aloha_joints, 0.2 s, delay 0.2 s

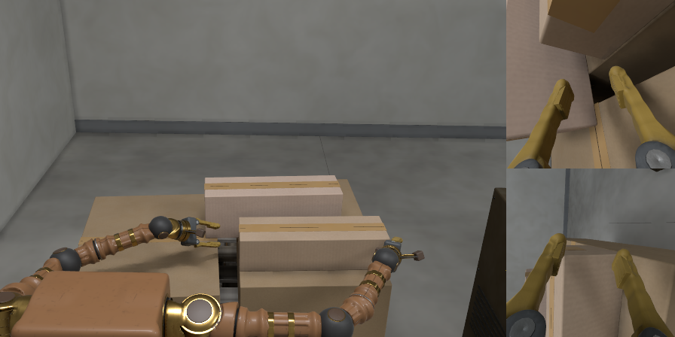R joints 116 96 72 67 96 30 -102, 456 -807 976, 84 -36 -41, -38 16 -91, 57. L joints 78 -3 107 72 53 40 -31, 577 -235 950, 49 -76 -42, -70 -5 -71, 45. Torso joints 278. Camera -1067 -361 1983, 90 0 -43, 1 -100 1
[1.365, -0.057, 1.871, 1.249, 0.917, 0.694, -0.538, 0.45, 2.027, 1.681, 1.262, 1.171, 1.671, 0.530, -1.786, 0.57, 0.278]

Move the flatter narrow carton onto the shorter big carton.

[1.364, -0.109, 1.886, 1.193, 0.984, 0.704, -0.580, 0.45, 2.027, 1.680, 1.261, 1.170, 1.674, 0.528, -1.788, 0.57, 0.279]
